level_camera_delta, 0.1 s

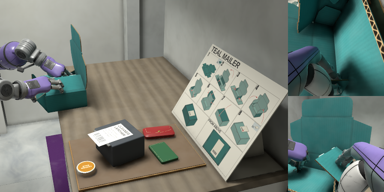R -370 554 1158, 6 74 67, 84 -40 37, 91, tips 16 -5 125, 22 99 125, 4 104 124, -12 97 122. L -342 605 1370, 39 78 49, -78 0 63, 0, tips 13 -39 124, 22 -51 126, 3 -51 124, -12 -52 120. Base. Camera 633, 0 44 90, 100 0 0

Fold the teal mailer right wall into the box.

R502503502500499500481t499498500i499487500m500486501r500489500 L499506500499500502500t511464481i496525487m501509496r500502499 B500500500
